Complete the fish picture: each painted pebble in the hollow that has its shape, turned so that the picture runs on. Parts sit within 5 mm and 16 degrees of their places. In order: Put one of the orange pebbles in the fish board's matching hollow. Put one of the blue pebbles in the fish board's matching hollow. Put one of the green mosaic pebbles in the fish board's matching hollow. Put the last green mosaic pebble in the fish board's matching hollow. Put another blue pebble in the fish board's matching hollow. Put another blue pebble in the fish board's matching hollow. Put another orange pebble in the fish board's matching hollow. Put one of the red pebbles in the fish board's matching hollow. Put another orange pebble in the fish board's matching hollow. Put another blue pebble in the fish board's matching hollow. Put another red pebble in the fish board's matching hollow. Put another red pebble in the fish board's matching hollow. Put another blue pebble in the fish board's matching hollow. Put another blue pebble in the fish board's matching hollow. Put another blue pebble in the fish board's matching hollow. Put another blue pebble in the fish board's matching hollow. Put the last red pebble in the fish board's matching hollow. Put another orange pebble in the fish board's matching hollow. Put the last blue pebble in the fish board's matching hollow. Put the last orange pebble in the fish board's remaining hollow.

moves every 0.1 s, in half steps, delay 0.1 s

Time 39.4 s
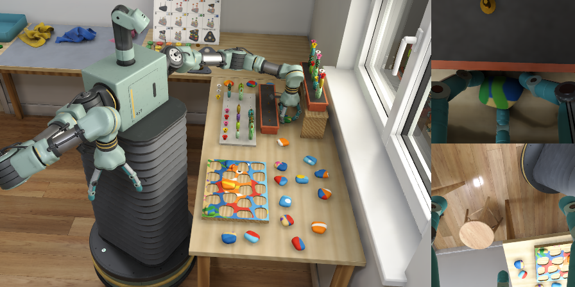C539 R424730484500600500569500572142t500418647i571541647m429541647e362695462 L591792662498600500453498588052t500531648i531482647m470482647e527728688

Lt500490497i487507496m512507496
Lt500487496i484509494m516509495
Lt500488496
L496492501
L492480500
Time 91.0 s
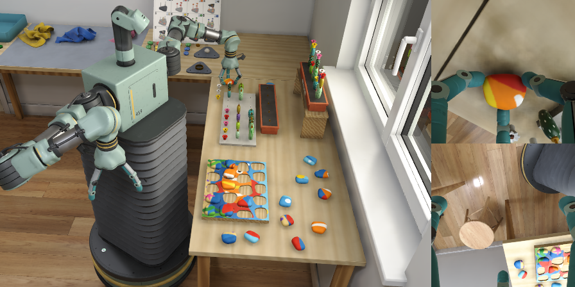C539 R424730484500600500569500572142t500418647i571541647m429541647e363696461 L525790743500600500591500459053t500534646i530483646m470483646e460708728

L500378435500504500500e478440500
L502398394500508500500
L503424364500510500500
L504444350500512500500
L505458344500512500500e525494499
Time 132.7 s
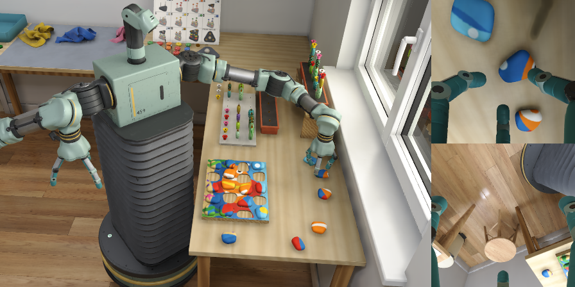C539 R395730493500600500590500544142t500418647i571541647m429541647e329695493 L608783563500600500599500516057t500544647i528484646m472484646e566719620

Lt500510499
Lt500510499
Lt500509499
Lt500506500
Lt500504500
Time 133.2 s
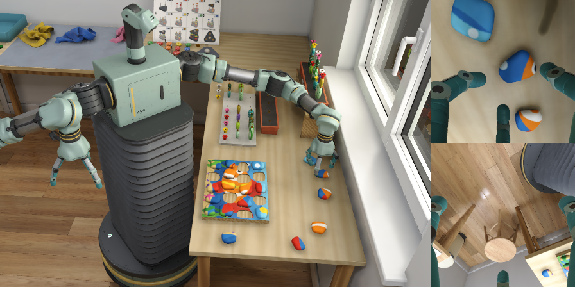C539 R395730493500600500590500544142t500418647i571541647m429541647e329695493 L608783563500600500599500516067t500560646i528484646m472484646e566719620

Lt500503500
Lt500503500
Lt500503500
L500502502498498500500
L499510504t500502500
L501524506500496500500t500502500
L501534506t500502500
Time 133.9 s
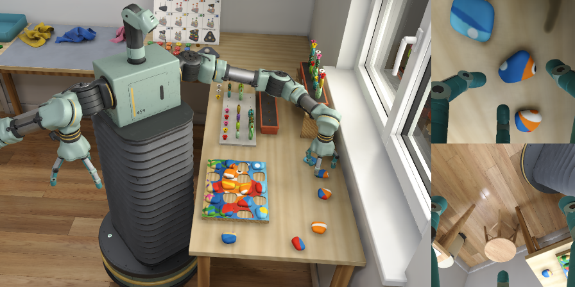C539 R395730493500600500590500544142t500418647i571541647m429541647e329695493 L608784563500600500599500517072t500566646i528484646m472484646e566720621

L499540504500498500500t500502500
L498536502t500502500
L496524501t500502500
L490512500
L480502498
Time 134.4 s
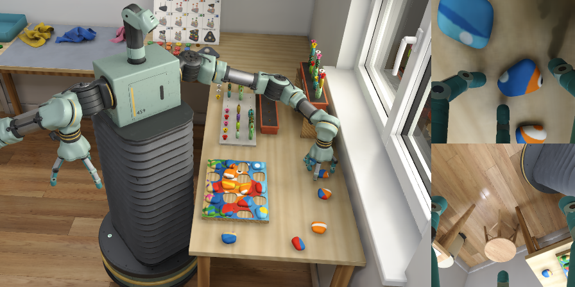C539 R395730493500600500590500544142t500418647i571541647m429541647e329695493 L608791564500600500598500518073t500569646i528484646m472484646e565723620

L468498496
L460498495
L456498494
L458498494t500501500
L466498496t500500501
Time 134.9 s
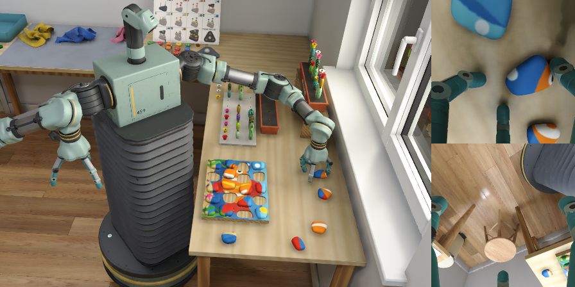C539 R395730493500600500590500544142t500418647i571541647m429541647e329695493 L602792563500600500598500518074t500570646i528484646m472484646e565724623

L480494498t500499501
L494486501
L506474503t500500501
L515460505
L517458505t500500499
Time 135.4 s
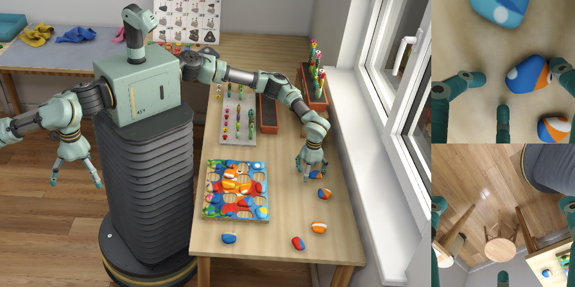C539 R395730493500600500590500544142t500418647i571541647m429541647e329695493 L599790562500600500598500518074t500570647i528484646m472484646e566724624

hold
hold
hold
hold
L498484502t500482500i502499500m497499500
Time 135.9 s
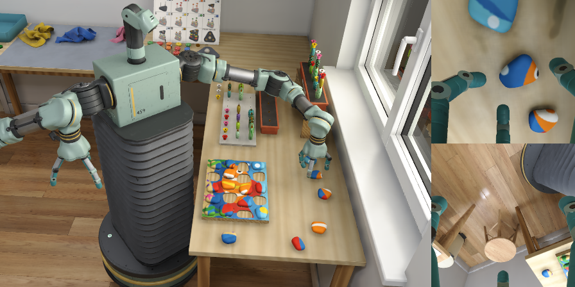C539 R395730493500600500590500544142t500418647i571541647m429541647e329695493 L601785563500600500598500518074t500570646i528484646m472484646e566721624

L502472502t500478500
L523466506500504500500t500480500
L543474508500506500500t500488500
L545494509500506500500t500488500
L533510506t500488500
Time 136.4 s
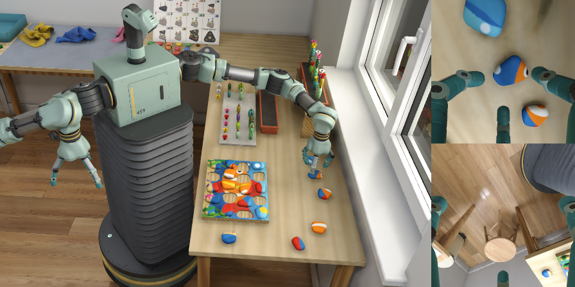C539 R395730493500600500590500544142t500418647i571541647m429541647e329695493 L604781563500600500599500517062t500548647i530483646m469483646e567719623

L517514505t500498500i497502500m504502500
L506508503t500497499i492504498m508504498
Lt500498500i499500500m501500500
Lt500492499i496502499m504502499
Lt500497500i505497501m495497501
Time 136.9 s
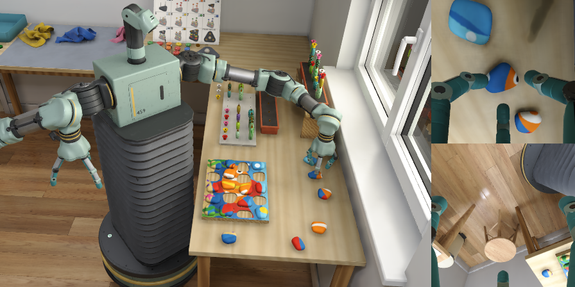C539 R395730493500600500590500544142t500418647i571541647m429541647e329695493 L609783564500600500599500515049t500538646i526485645m474485645e566719620

hold
L498502502
L498512502
L498524502
L500536500
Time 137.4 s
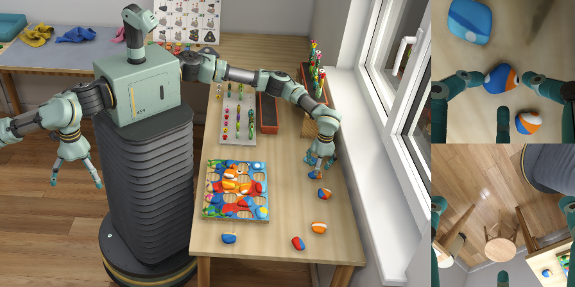C539 R395730493500600500590500544142t500418647i571541647m429541647e329695493 L609785564500600500599500515054t500535646i530482646m470482646e566719621

L500538502
L500536502
L498524502
hold
hold
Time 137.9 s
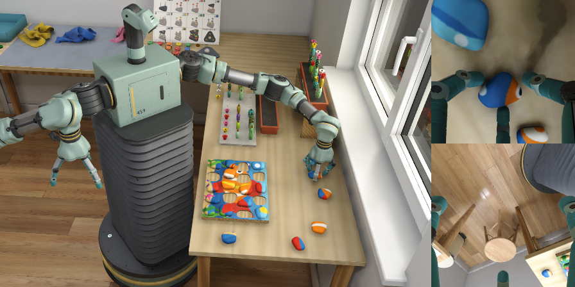C539 R395730493500600500590500544142t500418647i571541647m429541647e329695493 L609792564500600500599500515054t500535646i530482646m469482646e565723619

hold
Lt500497500i497502500m503502500
Lt500489500i490506500m510506500
Lt500499500i499501500m501501500
L500498502t500496499i494504498m506503498
Lt500495498i491505496m509505496
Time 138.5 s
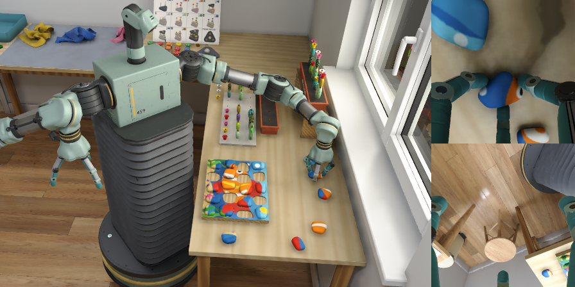C539 R395730493500600500590500544142t500418647i571541647m429541647e329695493 L609792564500600500599500515045t500530646i527485647m473485647e565724619

Lt500491497i487507495m513507495
hold
Lt500491497i487507495m513507495
L498494502m513506496
L498478502
L491460502500506500500
L458444504500528500500
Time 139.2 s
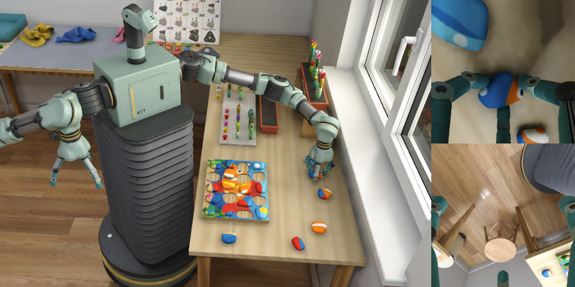C539 R395730493500600500590500544142t500418647i571541647m429541647e329695493 L609792564500600500599500515041t500528645i525487646m475486646e565723619

L419440507500556500500
L382450512500580500500
L363460515500594500500
L354474517500600502500
L352480517500602502500
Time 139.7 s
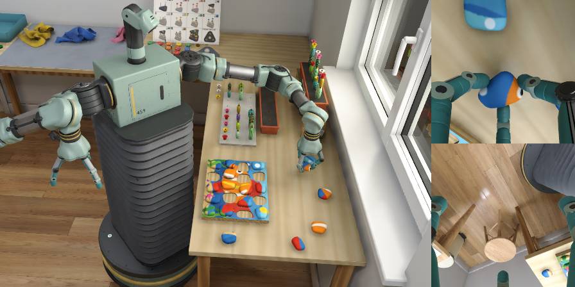C539 R395730494500600500590500544142t500418647i571541647m429541647e329695493 L593782565501600500597499476041t500528645i525487646m475486646e567718631

L351484514502604502500
L351486514502604502500i487505495
L351488514502604502500
L351492514500602502500
L353498515500602502500
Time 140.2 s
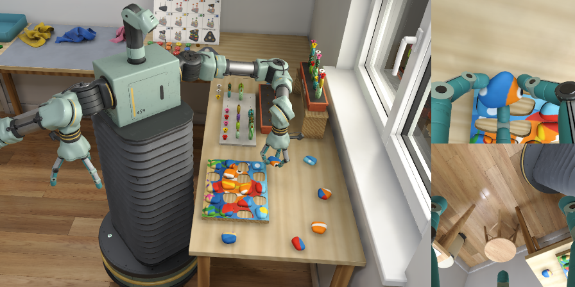C539 R395730493500600500590500544142t500418647i571541647m429541647e329695493 L562778568500600500554500416041t500528645i525486646m475486646e566715638

L361506514500596502500
L388514511500578500500
L423518508500554500500
L458514506500530502500
hold
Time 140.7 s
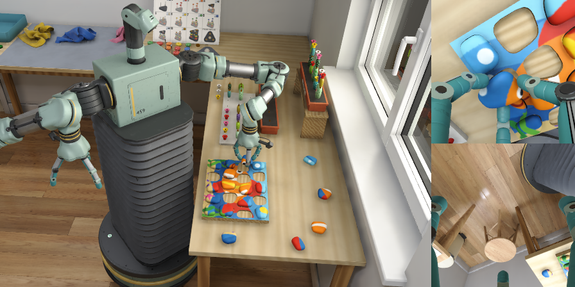C539 R395730493500600500590500544142t500418647i571541647m429541647e329695493 L537780570501600500497500400041t500528645i525486646m475486646e567717633

L493500503
hold
hold
hold
L502504502500498500500
L502510502500496500500
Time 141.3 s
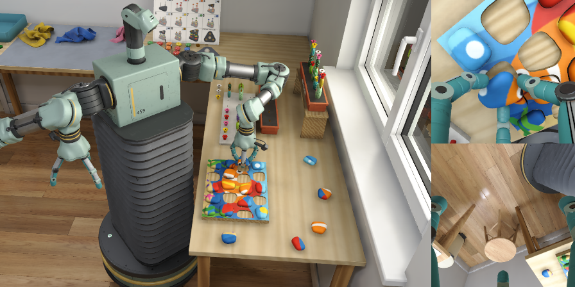C539 R395730493500600500590500544142t500418647i571541647m429541647e329695493 L533781570500600500488500401041t500528645i525486646m475486646e567717632

L502520502t500492498i487506496m514506495
L500526502500496500500
L500524502
L500520502
hold
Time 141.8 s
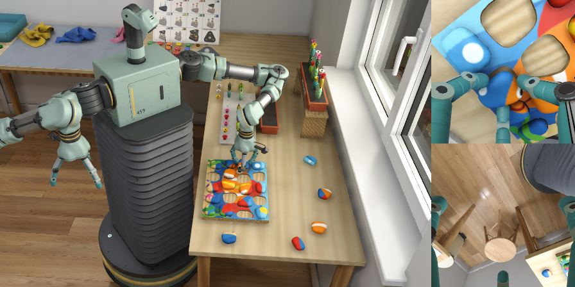C539 R395730493500600500590500544142t500418647i571541647m429541647e329695493 L533786570500600500491500400041t500528646i525486646m475486646e566720632

L500504500
hold
hold
Li486505494
hold
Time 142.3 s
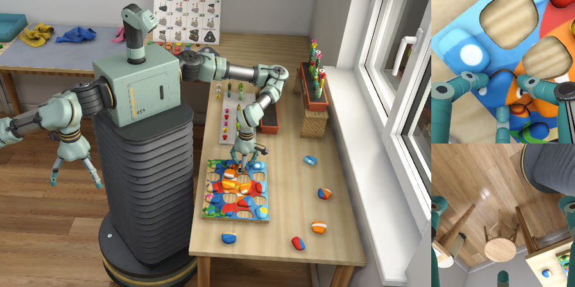C539 R395730493500600500590500544142t500418647i571541647m429541647e329695493 L533787570500600500491500400041t500528646i525486646m475485646e566720632

Lt500496499i493503498m507504498
Lt500501500i500500501m501500500
L500488502t500502500i501499500m499499500
L500470502m499499500
L495454481500506498500
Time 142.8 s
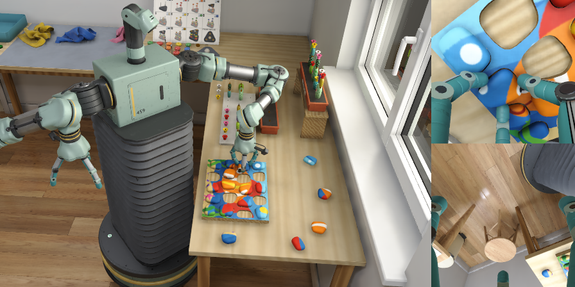C539 R395730493500600500590500544142t500418647i571541647m429541647e329695493 L533787570500600500491500400043t500529646i527485647m474485646e566720632

L488446445500516498500t500501500i501499500m499500500
L477454404500530500500t500501500m499500500
L473468373500538500500t500502500
L470484358500544500500m499500500
L469492354500546500500
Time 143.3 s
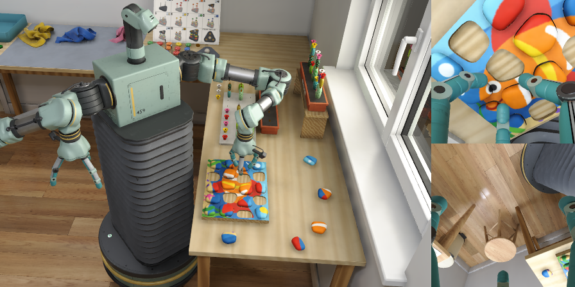C539 R395730493500600500590500544142t500418647i571541647m429541647e330695493 L530778554500600500474500403046t500531646i527485646m474484646e566716618

L467496351500546500500
L467498353498546500500
L469502352498546500500
L469502354498546500500
L471504354498546500500
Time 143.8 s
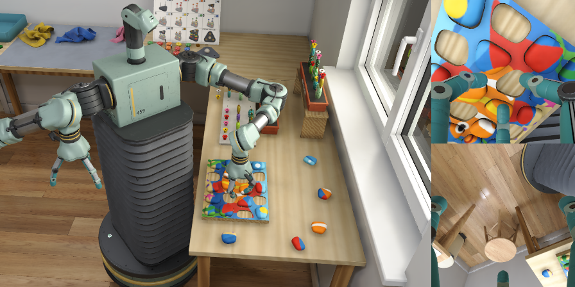C539 R395730493500600500590500544142t500418647i571541647m429541647e329695493 L524778522500600501443501418047t500532646i527485646m473484646e558714587

L469506354498546500500
L470508356498544500500
L472512358498542500500
L476516377498538500500
L481518407498530500500
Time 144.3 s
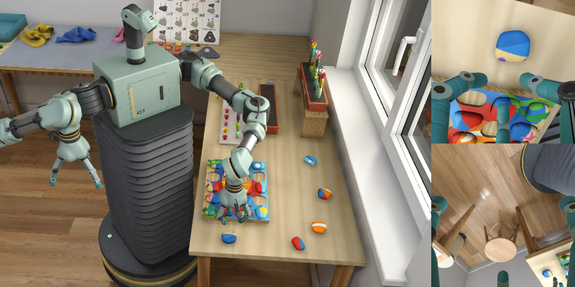C539 R395730493500600500590500544142t500418647i571541647m429541647e329695493 L517780491500600501420500440047t500532646i527485646m473484646e539712560

L489516441496520499500
L495510473
hold
hold
hold
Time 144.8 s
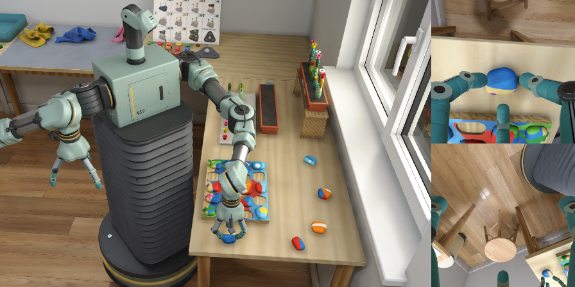C539 R395730493500600500590500544142t500418647i571541647m429541647e330695493 L515783480500600500413500450047t500532646i527485646m473484646e525714550

L502498502500500500500
hold
hold
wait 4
L501496506
hold
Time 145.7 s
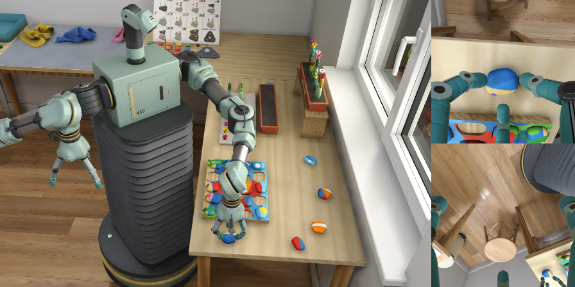C539 R395730493500600500590500544142t500418647i571541647m429541647e330695493 L515783480500600500413500450047t500532646i527485646m473484646e525714550

hold
hold
L500504508500502500500t500504500i504498500m496498500
L500514512500504500500t500506500i506497500m495497500
L500530512m495497500
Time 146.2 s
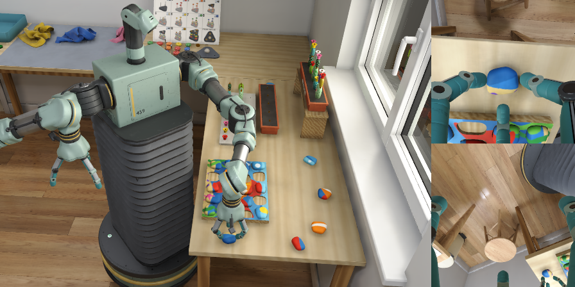C539 R395730493500600500590500544142t500418647i571541647m429541647e330695493 L515784481500600500413500450050t500533646i528484646m472484646e526714550

L500538510
L499540508
L499532506
L499518504
hold
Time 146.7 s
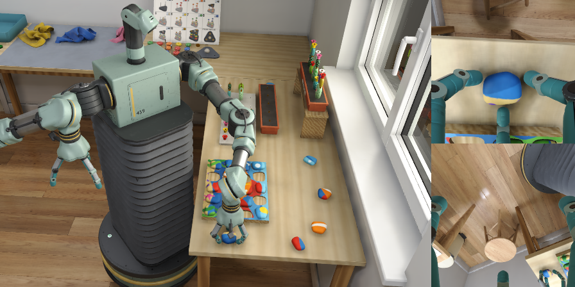C539 R395730493500600500590500544142t500418647i571541647m429541647e330695493 L515791482500600500413500451059t500538646i533482646m468481646e526718551

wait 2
Lt500497500i497501500m503502500
Lt500489500i490505500m510506500
hold
Lt500498500i497502500m503502500
L499498504t500498498i494504497m506503497
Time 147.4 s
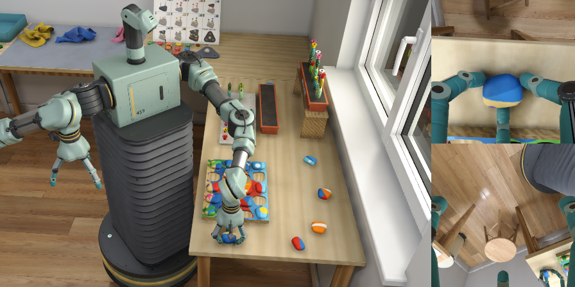C539 R395730493500600500590500544142t500418647i571541647m429541647e330695493 L515792482500600500413500451048t500531647i528483647m473485647e525719551

Lt500493497i489507495m511506495
L500496502t500491497i488508495m512506495
L500478502i488507496
L499460508500498500500
L495446540500482500500e542478524
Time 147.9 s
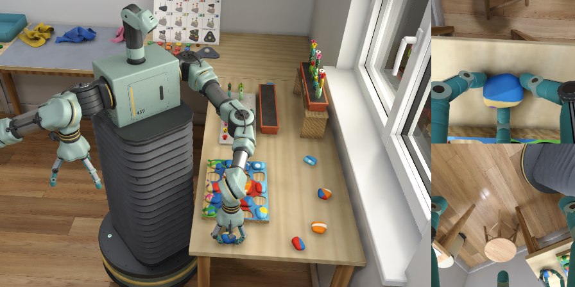C539 R395730493500600500590500544142t500418647i571541647m429541647e330695493 L515792482500600500413500451046t500531646i527485646m474486646e525719551

L490442575500462500500
L485450611498442500500
L481460631500430500500
L479470643500424500500
L476478646502422502500
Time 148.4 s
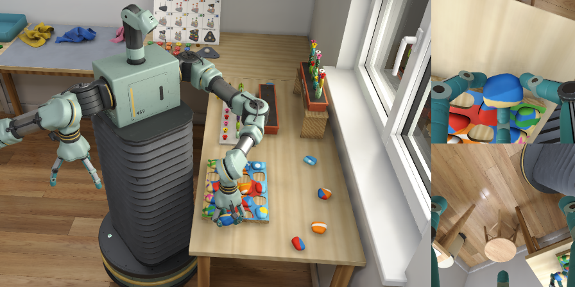C539 R395730493500600500590500544142t500418647i571541647m429541647e330695493 L513782497500600499429500429046t500531646i527485646m474486646e540715562

L476482648500420502500
L476486648502420502500e553536585
L476488648502420500500
L476494648502420500500
L476500646502420500500
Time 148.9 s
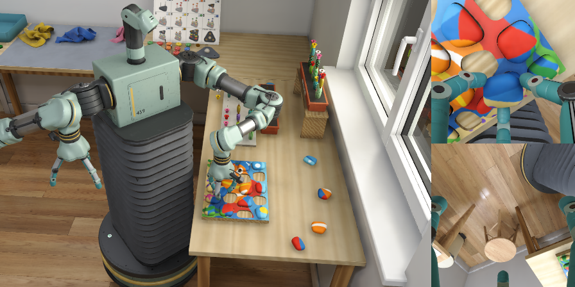C539 R395730493500600500590500544142t500418647i571541647m429541647e329695493 L509778524500600499474499404046t500531646i527485646m474486646e554719581

L477506642502422500500
L482512617502436500500
L486518585500454500500
L493516548500474500500
hold
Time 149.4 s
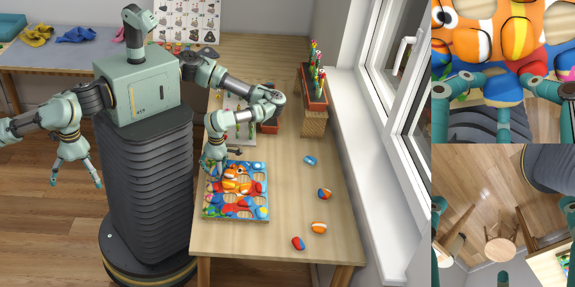C539 R395730493500600500590500544142t500418647i571541647m429541647e329695493 L504780554501600499530499404046t500531646i527485646m474486646e559728596

L499502508502496500500
L499498504
hold
hold
L500504502
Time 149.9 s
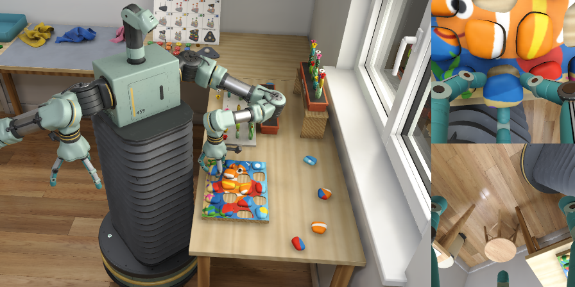C539 R395730493500600500590500544142t500418647i571541647m429541647e329695493 L503781556500600500535500406046t500531646i527485646m474486646e559729597

L500510502500502502500
L500520502
L502524502
L501526504
L499520504
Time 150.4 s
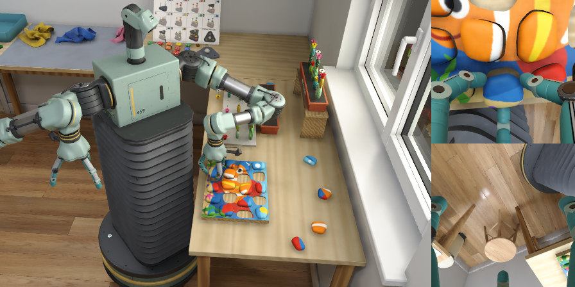C539 R395730493500600500590500544142t500418647i571541647m429541647e329695493 L503785556500600500534500406046t500531646i527485646m474486646e559731598

L500512502
Li489508495m510505496
hold
hold
hold
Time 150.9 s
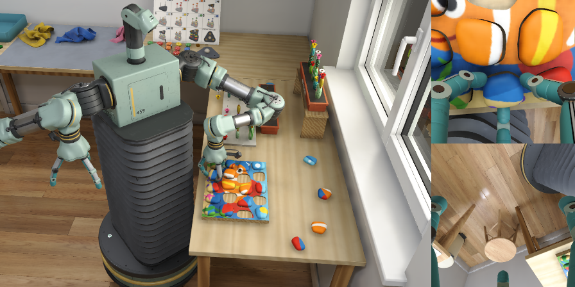C539 R395730493500600500590500544142t500418647i571541647m429541647e329695493 L503787556500600500534500406046t500532646i528485646m474486646e559733599

hold
Lt500496499i494503499m505502499
Lt500499500i500500501m500500501
Lt500502500i501499500m499499500
hold
Li501500499
Lm499500500
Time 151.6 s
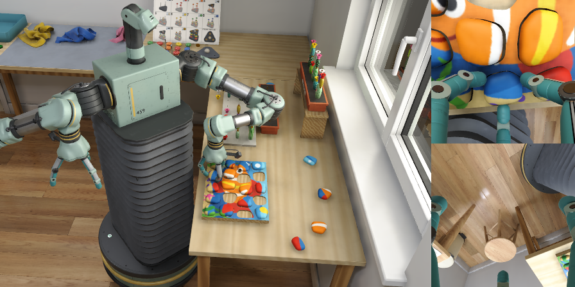C539 R395730493500600500590500544142t500418647i571541647m429541647e329695493 L503787556500600500534500406049t500533646i529484646m473485646e559733599

L502488502m498499500
L502468502i501499501m497498501
L519440510498492500500t500501501
L547414521498478500500i501499501
L580408542500462500500i500499500
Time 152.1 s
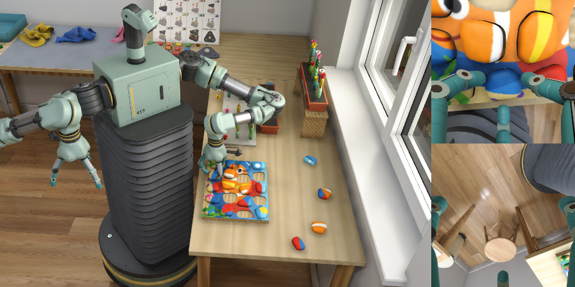C539 R395730493500600500590500544142t500418647i571541647m429541647e329695493 L504783556500600500535500406052t500534646i530484646m470484646e560730599

L605416561500452500500
L615434579500448500500
L619448594500446500500
L614460605500448500500
L606468616502448500500
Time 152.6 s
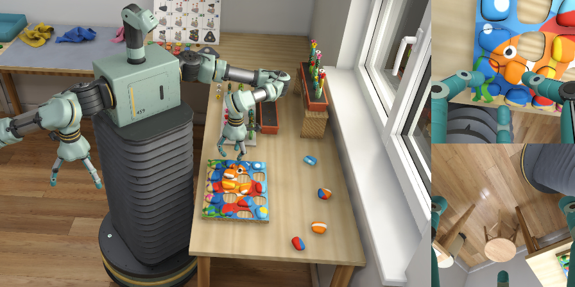C539 R395730493500600500590500544142t500418647i571541647m429541647e329695493 L524767569500600499563500422053t500535647i530483646m470483647e567718624

L595474624502450500500
L585478634502450498500
L573482640500450498500
L562484648500450498500
L547486651500448500500
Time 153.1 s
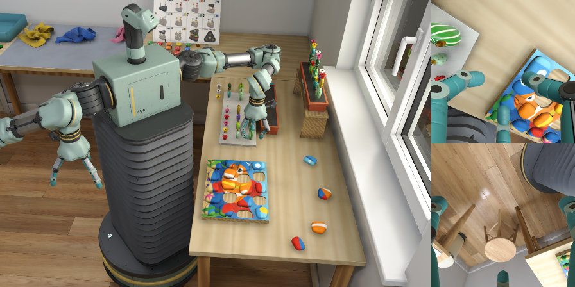C539 R395730493500600500590500544142t500418647i571541647m429541647e329695493 L545762595500600500587500451053t500535647i530483646m470483647e560708663

L533488657500448500500
L519490658500444500500e372432639
L506492660500440498500e360442624
L505494658500436500500e358454607
L511496657502434500500e363462588
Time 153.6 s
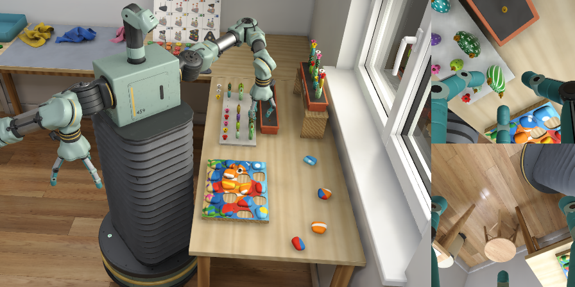C539 R395730494500600500590500544142t500418647i571541647m429541647e330695493 L552760627500600499599500488053t500535647i530483646m470483647e535693696

L528496654502434500500e379472567
L542498653502436500500e399486550
L551500650500438500500
L553502650500438500500
L553506652502438498500
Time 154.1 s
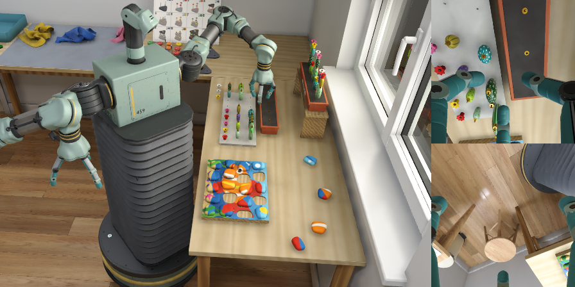C539 R395730493500600500590500544142t500418647i571541647m429541647e330695493 L557760657500600500595500531053t500535647i530483646m470483647e510688710

L551508652502438500500
L549512652502438498500e480510508
L547514651500438500500e491518506
L542520653502440498500e501526504
L540526652502440500500e516528499
